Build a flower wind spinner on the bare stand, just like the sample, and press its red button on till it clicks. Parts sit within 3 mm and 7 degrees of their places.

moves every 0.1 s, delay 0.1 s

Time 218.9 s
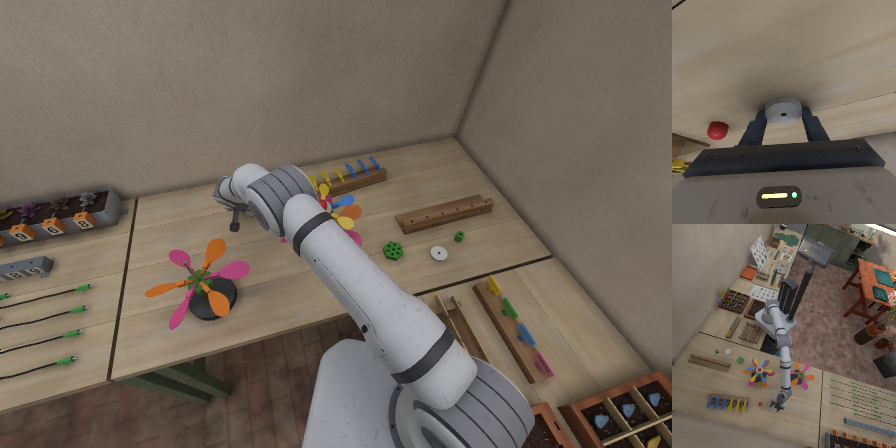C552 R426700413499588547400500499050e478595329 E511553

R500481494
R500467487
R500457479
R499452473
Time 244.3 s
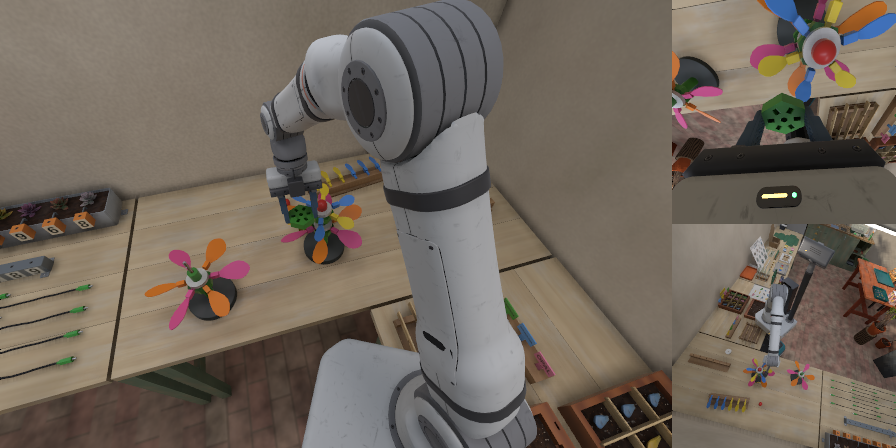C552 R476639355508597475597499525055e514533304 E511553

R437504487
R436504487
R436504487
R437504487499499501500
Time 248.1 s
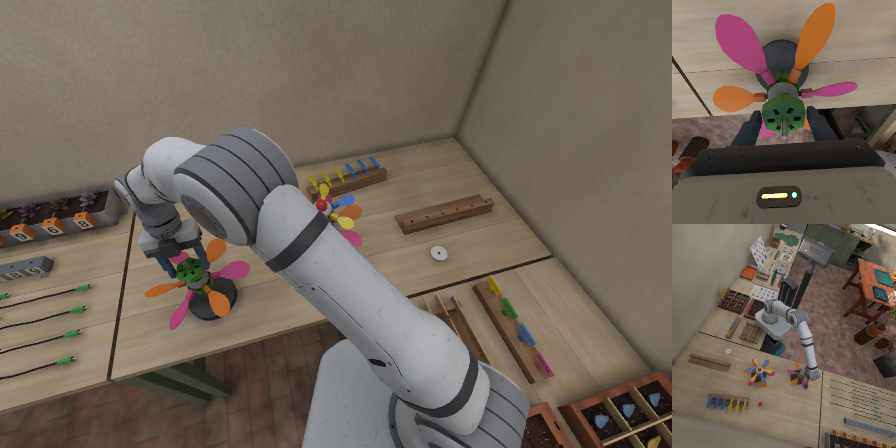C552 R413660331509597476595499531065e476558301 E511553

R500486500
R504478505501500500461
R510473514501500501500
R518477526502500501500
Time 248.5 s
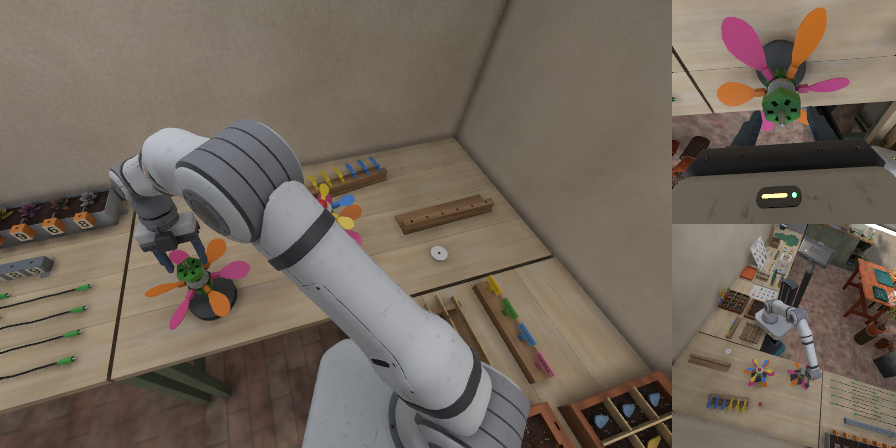C552 R414653332509597476595499531064e478555301 E511553

R527485540503499501500
R533493548504499501500
R535499551504499501500
R535503550504499501500
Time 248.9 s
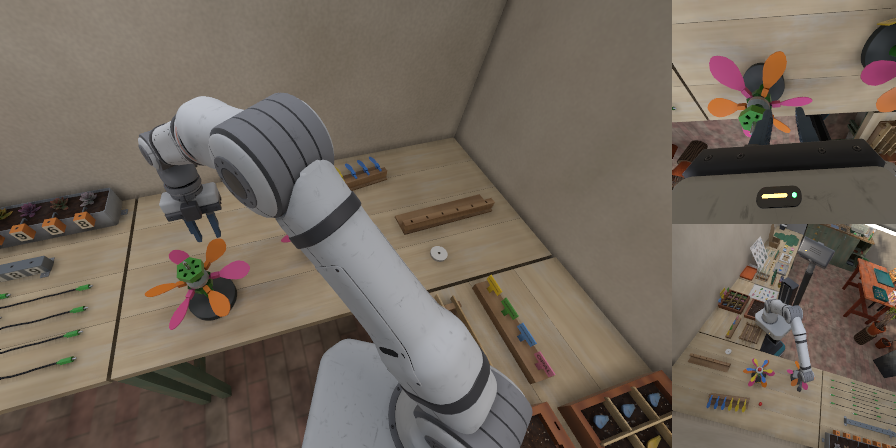C552 R426648350507598481595500532028e485551306 E511553

R534506550505499501500
R534506550505499502500
R535507550505499502500
R535507550505499501500
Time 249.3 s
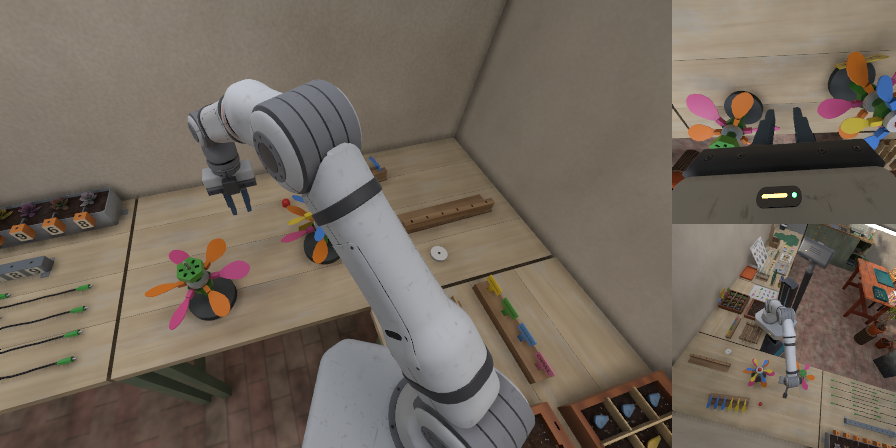C552 R441650372504599487594500534026e492553315 E511553

R534507550504499501500
R534507550504499501500
R535508549505500501500
R536507548505500502500
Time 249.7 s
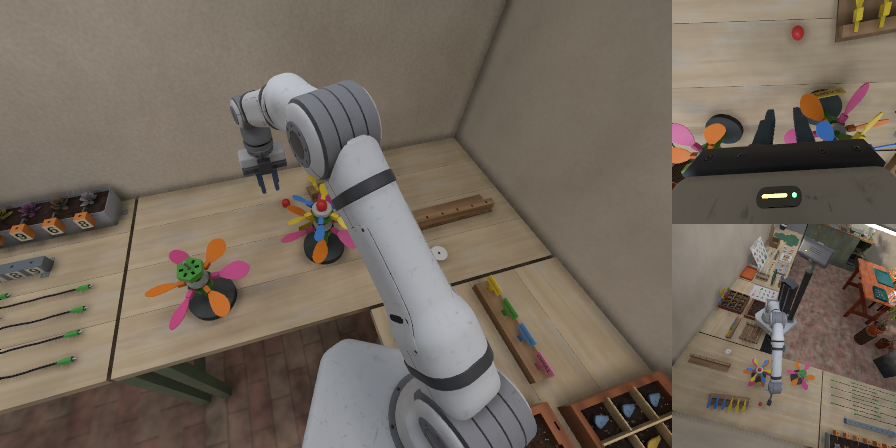C553 R456653394503600493594500535026e499558325 E511553

R537507547505499502500
R539508546506499501500
R541509545506499501500
R543509542506499502500
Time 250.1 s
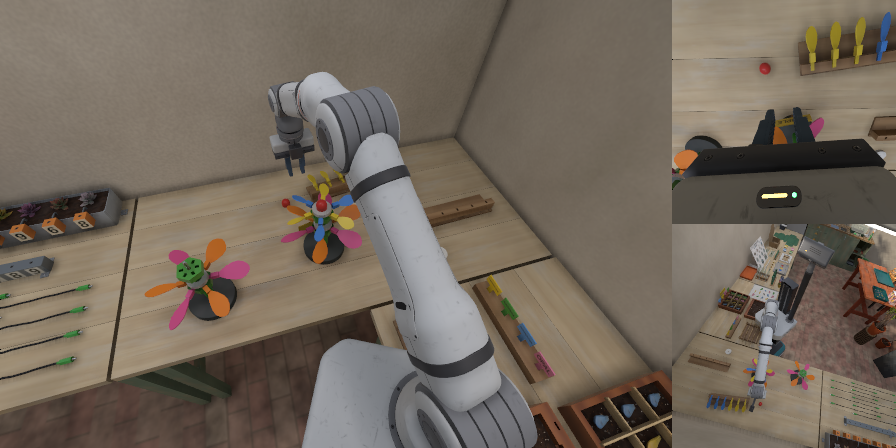C553 R472657414500600501593499536026e507564334 E511553

R545509540506499502500
R547509538506499502500
R548510535506499502500
R550510533507499503500
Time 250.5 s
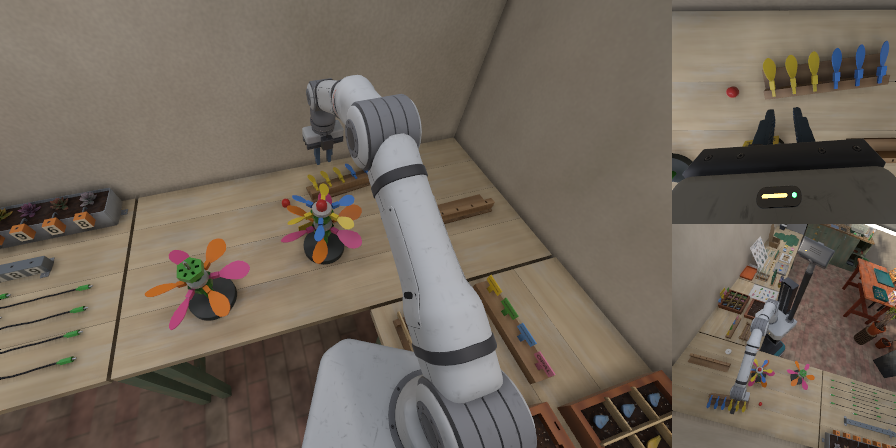C553 R492661432497600509593500537026e517571342 E511553

R551511531507498503500
R552511530507498502500
R552514528507499502500
R551516528507499503500
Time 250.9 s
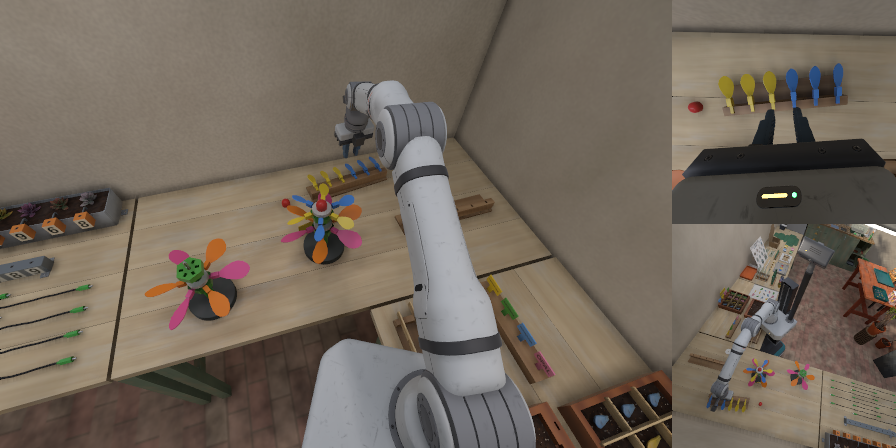C553 R514666446493598518592500540026e529576348 E511553

R550519526507499503500
R543522523506499502500
R533524518504500501500
R521523511503500501500
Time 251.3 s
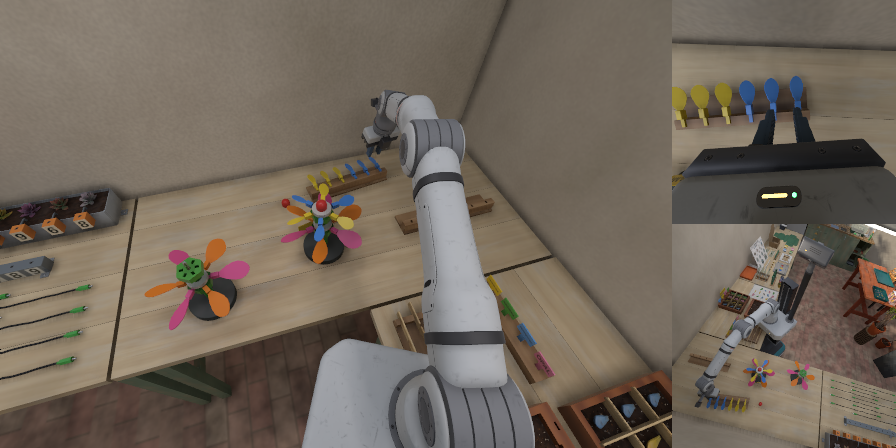C553 R533675457488596526591500541026e541587353 E511553

R510519505
R504512502
R500505500
hold
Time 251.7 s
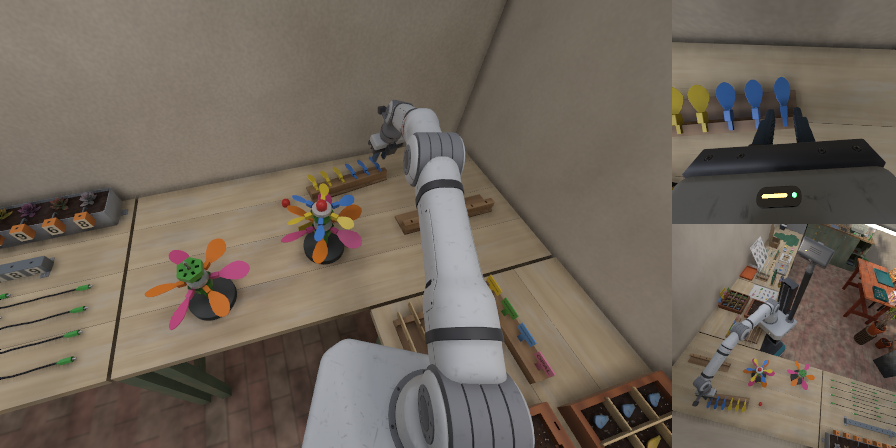C553 R538682459487595528591500541026e545595355 E511553

hold
hold
hold
R500510499
R500520498
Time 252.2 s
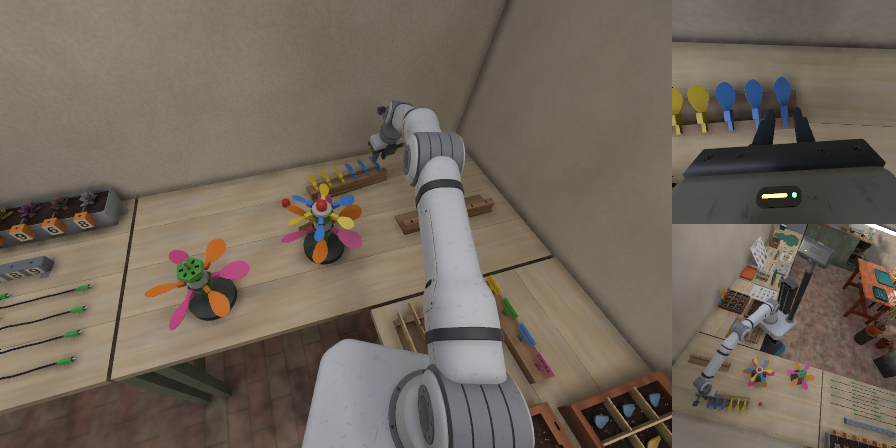C553 R538682459487595528591500541026e545595355 E511553

R499523498500501500500
R499518499
R500510500
R501504500
